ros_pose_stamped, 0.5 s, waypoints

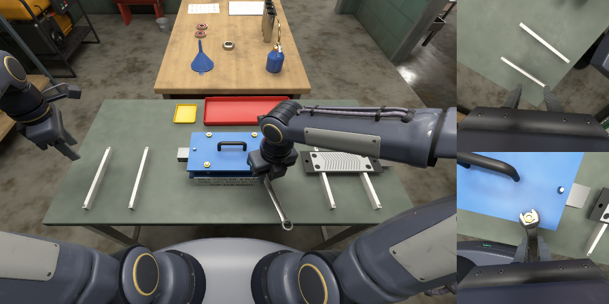R 314 -104 938, 0 0 -100, 32 -95 0, 19. L 358 410 1017, 0 0 -100, -87 -50 0, 45. Base. Head 0 55. Camera 43 1 1452, 57 0 -82, 0 -100 0
right_pose: {position: {x: 0.3141, y: -0.1044, z: 0.9380}, orientation: {x: -0.987, y: -0.163, z: 0.002, w: 0.001}}
right_gripper: {position: 0.0189}
left_pose: {position: {x: 0.3579, y: 0.4095, z: 1.0166}, orientation: {x: -0.866, y: 0.500, z: -0.003, w: 0.000}}
left_gripper: {position: 0.0450}
base: {forward: 0.0000, left: 0.0000, turn_left: 0.000}
head: {pan: 0.001, tilt: 0.962}

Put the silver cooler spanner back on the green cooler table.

right_pose: {position: {x: 0.2984, y: -0.1139, z: 0.9421}, orientation: {x: -0.987, y: -0.160, z: 0.004, w: -0.002}}
right_gripper: {position: 0.0004}
left_pose: {position: {x: 0.3580, y: 0.4099, z: 1.0164}, orientation: {x: -0.866, y: 0.500, z: -0.003, w: 0.000}}
base: {forward: 0.0003, left: 0.0003, turn_left: 0.000}
head: {pan: 0.006, tilt: 0.952}
